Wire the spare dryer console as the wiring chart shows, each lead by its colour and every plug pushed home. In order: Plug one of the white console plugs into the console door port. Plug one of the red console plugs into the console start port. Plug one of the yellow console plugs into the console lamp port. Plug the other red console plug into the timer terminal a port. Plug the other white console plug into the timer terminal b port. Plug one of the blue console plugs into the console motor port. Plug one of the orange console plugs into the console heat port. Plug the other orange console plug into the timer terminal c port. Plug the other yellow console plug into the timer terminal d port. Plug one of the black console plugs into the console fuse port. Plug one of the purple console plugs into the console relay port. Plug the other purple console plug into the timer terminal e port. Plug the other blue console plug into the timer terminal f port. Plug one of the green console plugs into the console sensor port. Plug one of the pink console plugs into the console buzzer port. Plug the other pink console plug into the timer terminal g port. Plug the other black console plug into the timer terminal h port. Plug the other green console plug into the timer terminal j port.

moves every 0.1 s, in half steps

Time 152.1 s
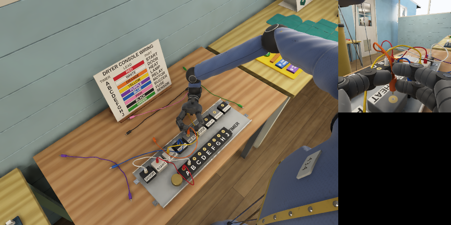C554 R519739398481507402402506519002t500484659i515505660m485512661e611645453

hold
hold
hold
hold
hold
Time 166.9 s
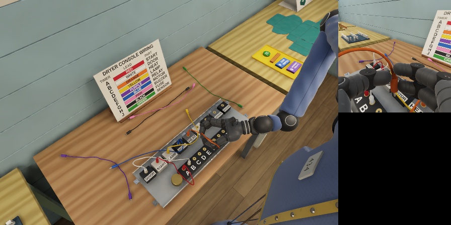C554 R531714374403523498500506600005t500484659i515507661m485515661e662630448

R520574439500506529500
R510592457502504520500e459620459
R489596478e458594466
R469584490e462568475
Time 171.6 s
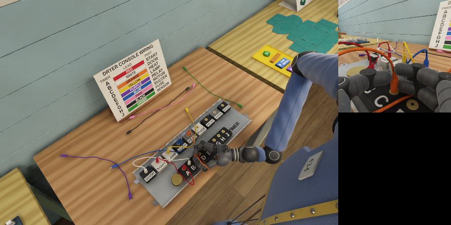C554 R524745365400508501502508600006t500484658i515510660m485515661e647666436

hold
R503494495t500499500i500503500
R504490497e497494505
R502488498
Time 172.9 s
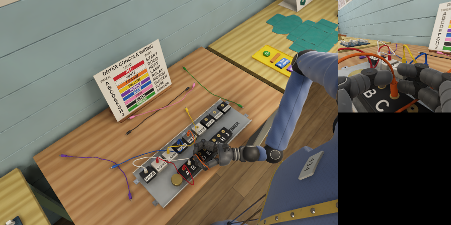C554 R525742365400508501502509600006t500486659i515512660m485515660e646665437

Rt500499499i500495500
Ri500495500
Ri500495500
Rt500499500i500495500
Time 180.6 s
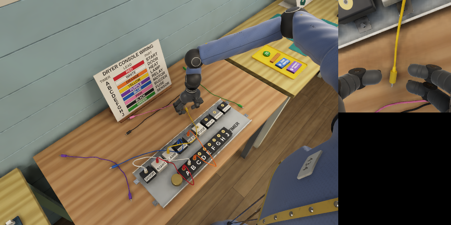C554 R521753442495600506406498466040t500468659i515530660m485530660e624629458

R500498498
R500500498500502498500t500505500i500496501m500495500
R500504498502506498500
R500506498502508500500i500495500m500495500
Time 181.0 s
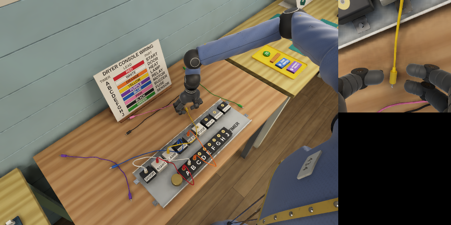C554 R521754442496600506405499468032t500472659i515527660m485526660e623630458

R500508498502508500500t500503500i500495500m500495500
R500512498500506500500i500495500m500495500
R499516496500504500500t500503500i500495500m500495500
R499514496t500503500i500495500m500495500
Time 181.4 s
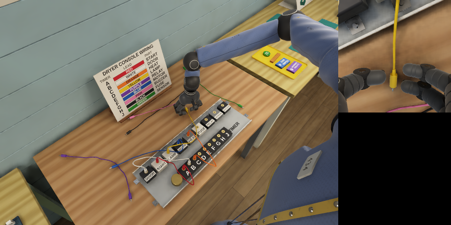C554 R521758442497600507404499472023t500475659i515521660m485521660e622632457

R501512496t500504500i500495500m500495500
R502506498t500504500i500495500m500495500
Rt500504500i500495500m500495500
Rt500504500i500495500m500495500
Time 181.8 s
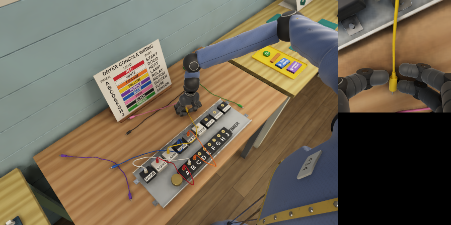C554 R521759442497600507404499472013t500480659i515515660m485515660e622633457

Rt500504500i500495500m500495500
Rt500504500i500495500m500495500
Rt500500499i500495500m500500499
Rt500501499i500500499m500499499
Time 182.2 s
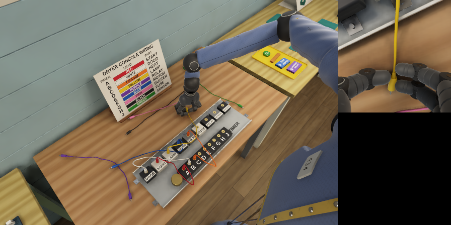C554 R521759442497600507404499472006t500482659i515510660m485512660e622633457

Rt500503498i500499498m500497498
Rt500504499i500498499m500496499
Rt500504499
hold
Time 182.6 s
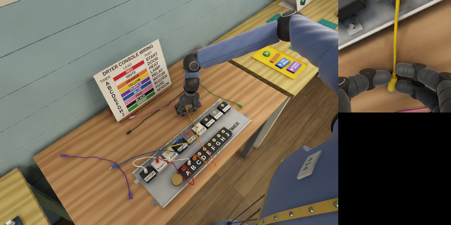C554 R521759442497600507404499472005t500483659i515510660m485512660e622633457

Ri500498499m500496498
hold
hold
R502482498
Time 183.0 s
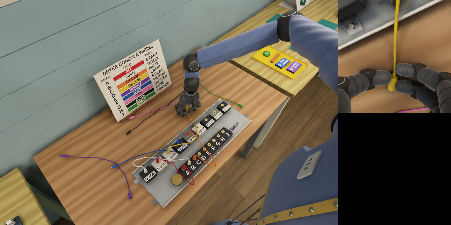C554 R521759442497600507404499472004t500484659i515510660m485511660e622633457

R502462498
R499440496501504504500
R498422492500510508500
R498406482498522519500
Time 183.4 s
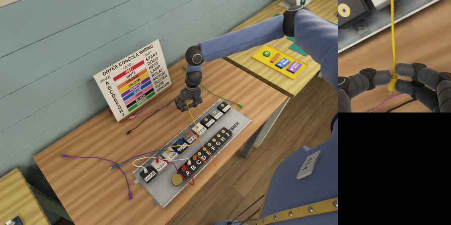C554 R520746441492599507403494477004t500484659i515509660m485511660e626628458

R499398467494536530500
R504402442490548539500
R509410423485556544500
R510428410477560548500
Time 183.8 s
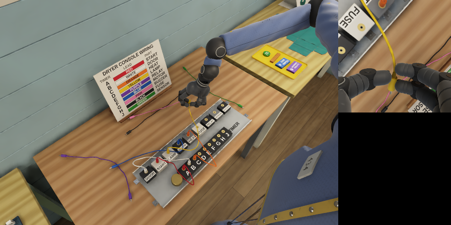C554 R521726429467594507407467515004t500484659i515509660m485511660e645617457

R514444407473560546500
R515456411468556545500
R516462417466552544500
R517466425463546540500
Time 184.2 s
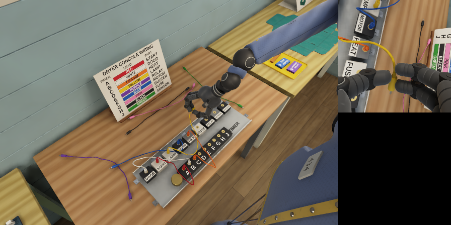C554 R523717411443582506435450557004t500484659i515509660m485511660e663606453

R520468430465540538500
R521470434465538538500
R521474434463534538500
R521476434461532541500
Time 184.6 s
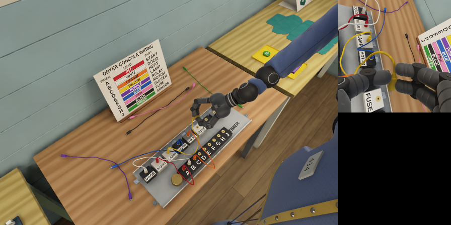C554 R527710397425566504466457584004t500484659i515509660m485511660e672600450

R520484430459530541500
R519492425460526543500
R517502423460522545500e484594493
R514526428463518546500e475624487
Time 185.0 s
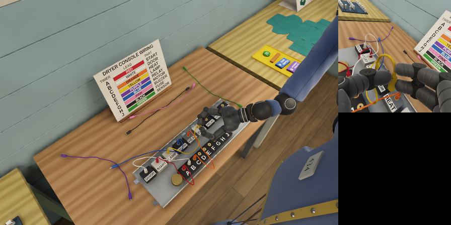C554 R530708382409542503493478597004t500484659i515509660m485511660e671612448

R510548431465514548500
R512568440475508548500
R514584456489504545500
R511594473499502533500
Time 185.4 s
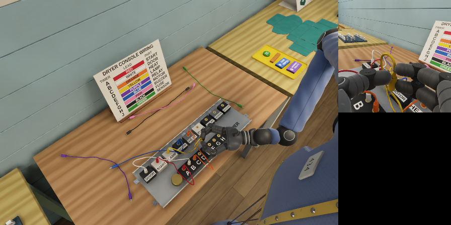C554 R532723372401512502502493600004t500484659i515509660m485511660e665643442

R507598484501500516500
R502584491e481558477
R501560496
R500534498
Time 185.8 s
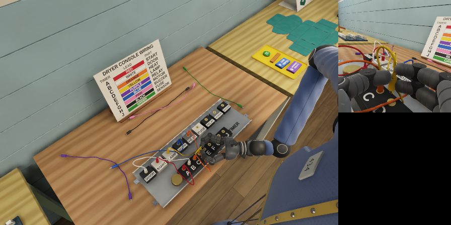C554 R532738371400507502502493600004t500484659i515509660m485511660e662658435

hold
hold
hold
R500500498502506498500
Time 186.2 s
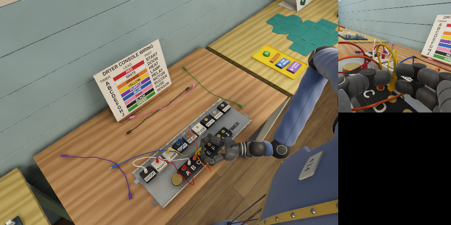C554 R532739371400508503502492600004t500484659i515509660m485511660e661659435

R498502498502512498500t500504498
R499502496502514498500
R501504494504514497500
R501506494504514497500
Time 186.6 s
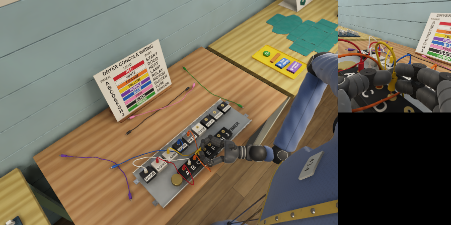C554 R532741371401510513512490599004t500484659i515509660m485511660e661664432

R502506498502516500500
R506502501502516500500
R511500504502514500500e514520477
R513496505e523506483
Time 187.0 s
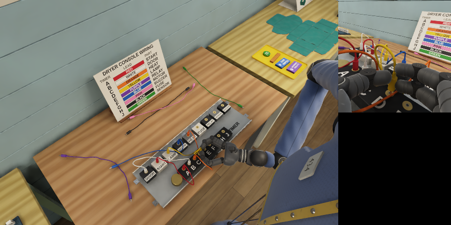C554 R533742372403510522521489597004t500484659i515509660m485511660e662670427

R516498507e525494491
R517498511e524486497
R515496511e522484498
R512498508e520488498
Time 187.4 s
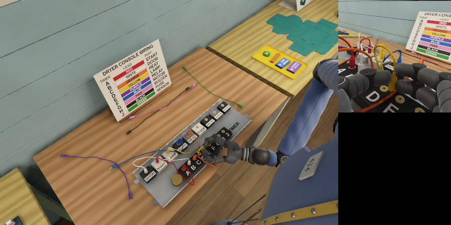C554 R536741375403510523522489597004t500484659i515509660m485511660e667668425

R507498503e517494494
R497496495502502500500
R485494489
R479494486
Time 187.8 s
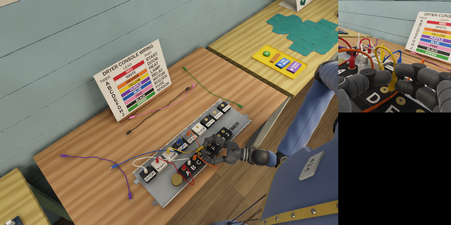C554 R535741374403510524523489597004t500484659i515509660m485512660e669669424

R481496486
R485496489
R492496491
R496498493
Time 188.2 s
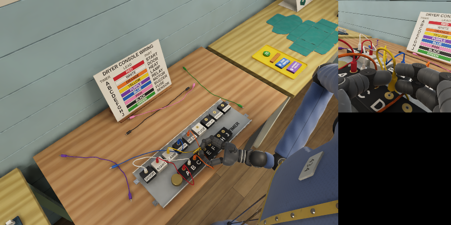C554 R532741372403510524523489597004t500484659i515509660m485511660e668671423

hold
R502498498
hold
hold
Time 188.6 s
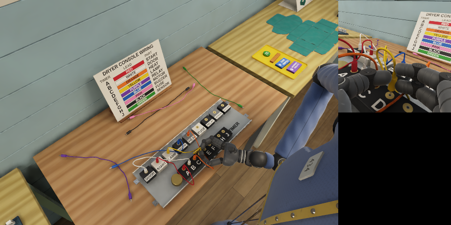C554 R532741372403510524523489597004t500484659i515509660m485511660e668672423

R502494498
R504492497
hold
hold
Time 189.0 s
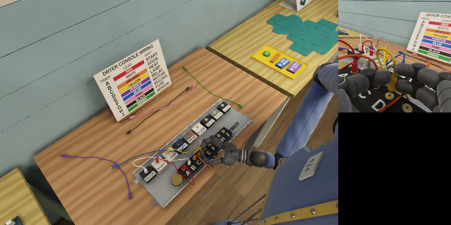C554 R533740372403510524523489597004t500484659i515509660m485511660e668671423

R500502498
R500504498
R498504498
R498504498
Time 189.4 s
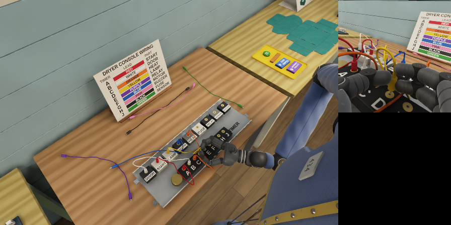C554 R532742372403510524523489597004t500484659i515509660m485511660e668672423

R498506498
R499506496
R501506496
R502506498
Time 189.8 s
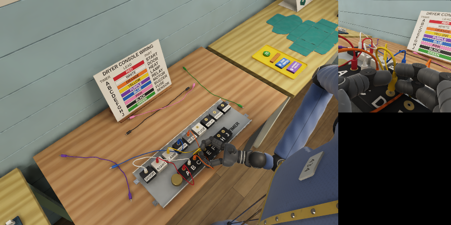C554 R532743372403510524523489597004t500484659i515509660m485511660e667673422

R502504498
hold
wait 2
R502498498t500503499m500496499
R502496498t500501499i500502499m500500499
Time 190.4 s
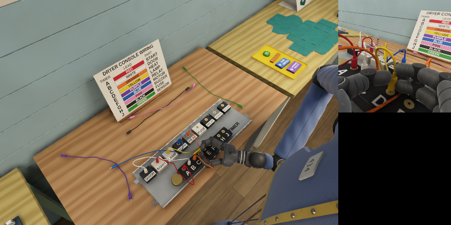C554 R532743372403510524523489597004t500484659i515510660m485511660e668673422

R500494498t500499500i500505500m500503500
R500492498t500499500i500506500m500505499
Rt500499500
hold
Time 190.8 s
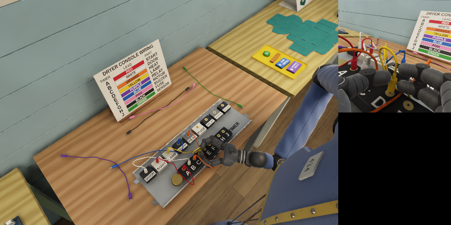C554 R532743372403510524523489597010t500483659i515515660m485515660e668672422

R501498496
hold
hold
hold
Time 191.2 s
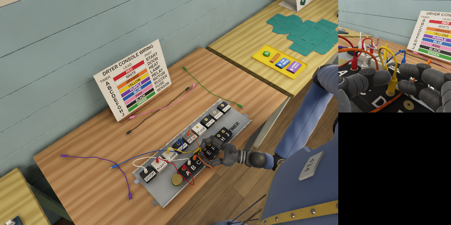C554 R532743372403510524523489597011t500483659i515516660m485516660e668672422

Rt500506500i500495500m500496500
hold
Ri500495500m500496500
Rt500499499i500495499m500500501
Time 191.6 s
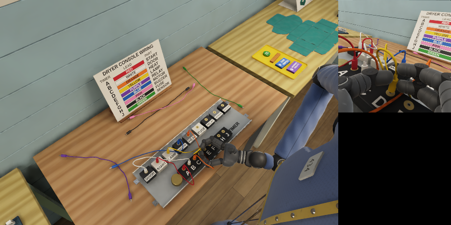C554 R532743372403510524523489597004t500486659i515513661m485514660e668672422

Ri500494499
Rt500499499i500494499
Ri500494500
Ri500494500m500500499
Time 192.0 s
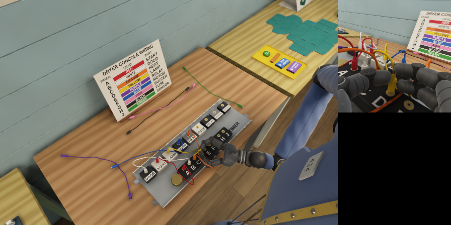C554 R532743372403510524523489597005t500484659i515508661m485514661e668672422

Ri500499499m500499499
Rt500505498i500497497m500496498
hold
hold
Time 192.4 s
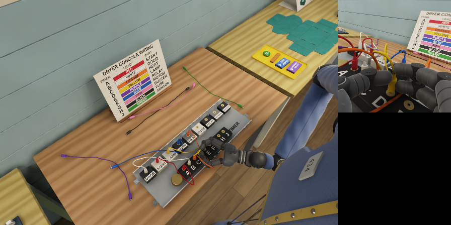C554 R532743372403510524523489597002t500485659i515508661m485512659e668672422

hold
Rt500504498i500496498m500498499
R500500498t500505498m500497499
R500504498t500505497i500495497
R500508498t500506497m500496499
R502512498i500494497
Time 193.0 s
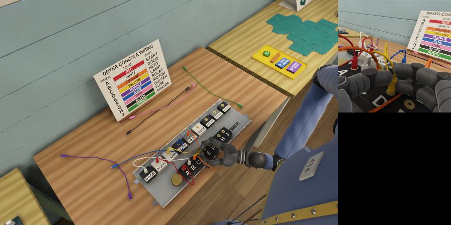C554 R532743372403510524523489597001t500485658i515507660m485512659e668673422

R502514500t500506497m500495498
R500516500t500507497i500494497
R500516500t500508496
R500512498i500493496m500494497
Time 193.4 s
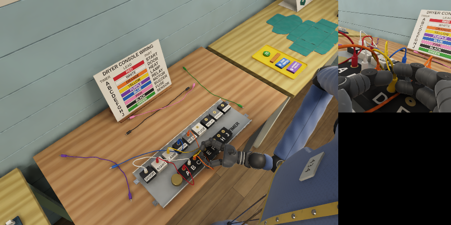C554 R532745372403510524523489597001t500486659i515507661m485512660e667673421

Rt500509495
Ri500492495m500493497
hold
Rt500510495
R502512500t500510494i500491495m500492496
Rt500511494
Rm500491496
Rt500512493i500490494
Rm500490495
Rt500513493
Rt500510494i500493495m500492496
R502508500t500500498i500505498m500503499
R502504500t500487501i500515499m500511500
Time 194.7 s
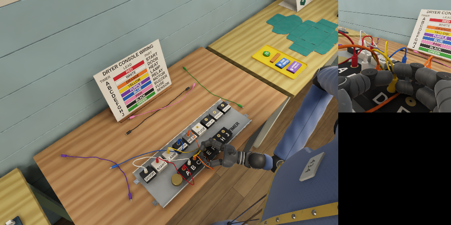C554 R532745372403510524523489597002t500485658i515507660m485512659e667673421

R502500500t500483500i500521499m500518500
R500494498t500482501i500519500m500519501e495494507
Rt500492500m500516501
Ri500505501m500505501
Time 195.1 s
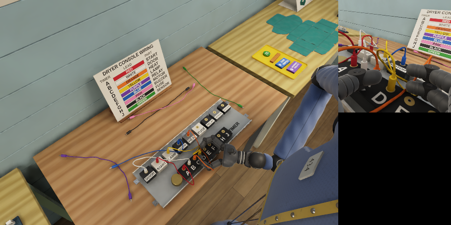C554 R532745372403510524522489597041t500467659i515529660m485532660e667673422

R501496496t500501500m500499501
Rm500497500
hold
hold
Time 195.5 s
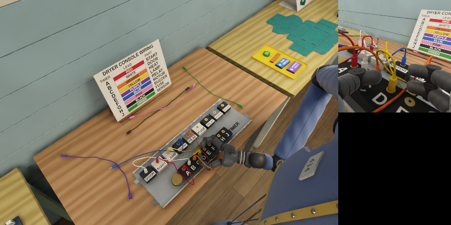C554 R532744372403510524523489597040t500468659i515530660m485531660e667673422

R518496511
R538490527
R558478545
R568460553
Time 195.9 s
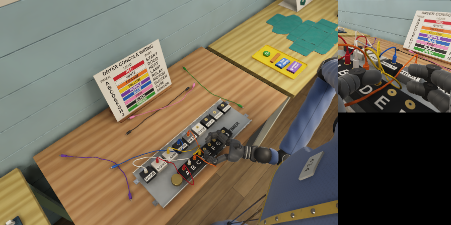C554 R541741379403510524523489597040t500468659i515530660m485531660e671666425

R560428545
R543398530e524398548
R521378514e515402546
R505372503500500502500e510408541
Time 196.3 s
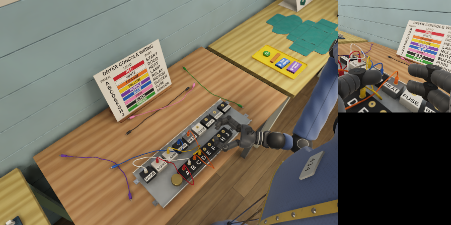C554 R549720385403511524522489597040t500468659i515530660m485531660e676645434

R495370497
R487372498
R465392501506498499500
R438418505513498495500
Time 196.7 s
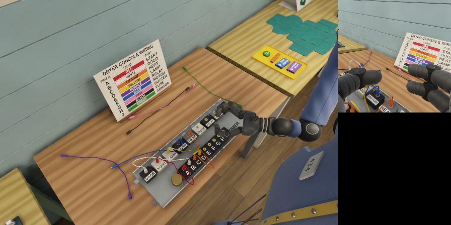C554 R544696386404512523522486597040t500468659i515530660m485531660e678629441

R410450510527494484500
R394478511543490473500
R388492511556486464500
R387498509561482459500
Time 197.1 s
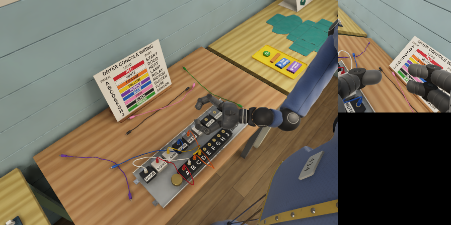C554 R521692389405524522508452587040t500468659i515530660m485531660e671631443

R396500509563478457500
R404502509561474457500
R416502507557472460500e446482527
R426502507552472463500
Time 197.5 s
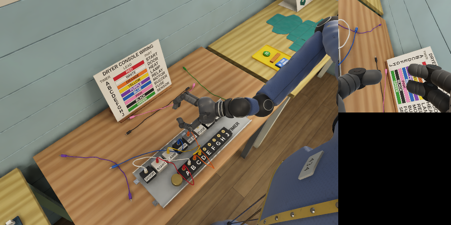C554 R502694391411542520476422558040t500468659i515530660m485531660e660634447

R434502505546472466500
R442502506543472469500
R448504506539472470500
R448502506537472470500
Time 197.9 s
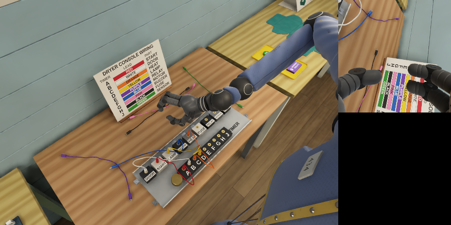C554 R489695393418555518450417525040t500468659i515530660m485531660e649632452

R450500506535470472500
R452502506533468473500
R453502508535466470500
R449502508536462468500
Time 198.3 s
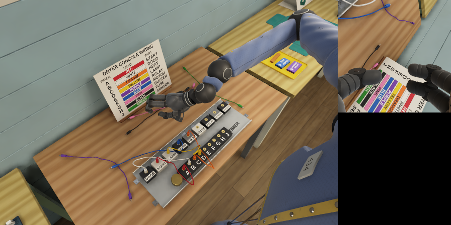C554 R479696395426565515433426489040t500468659i515530660m485531660e632631456

R445502509538458466500e386486519
R439502512540452465500e378480513
R435500513539446463500
R433498514539442461500
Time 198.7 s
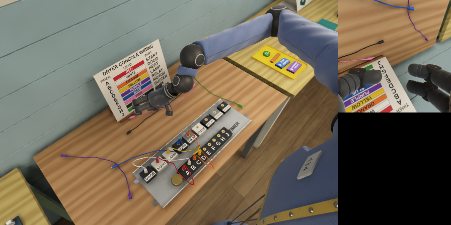C554 R466697399438578511431452446040t500468659i515530660m485531660e608628459

R432500516537440462500
R432508516534436465500
R434518516532434467500
R442534516528434468500
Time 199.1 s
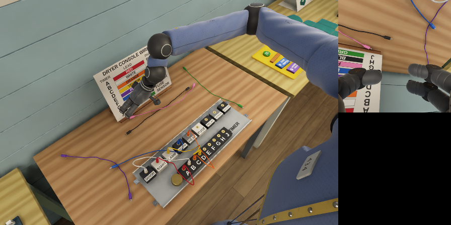C554 R452700403455589506459485410040t500468659i515530660m485531660e583625457

R454554514524432469500e412492481
R470568512523430471500
R484578511519430474500e439498482
R492586510515428474500e437484482
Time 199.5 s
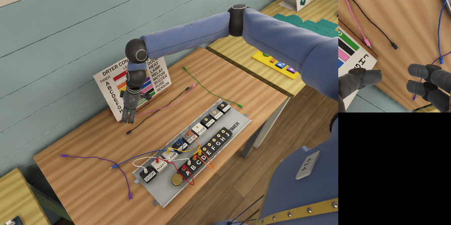C554 R446717406473596500508503400040t500468659i515530660m485531660e567623453

R492594510511428475500e434488479
R490600510507426476500e433508471
R489606508506430478500e431526463
R489598506503440483500e433528461
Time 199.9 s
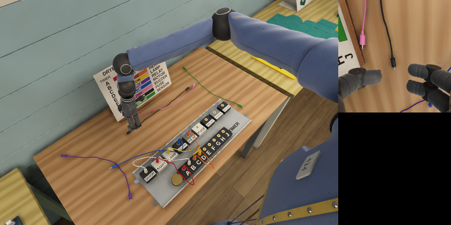C554 R444739408492600495558501418040t500468659i515530660m485531660e552624447

R491586504502454487500
R494568501501476494500
R500550498500492500500
R502524498
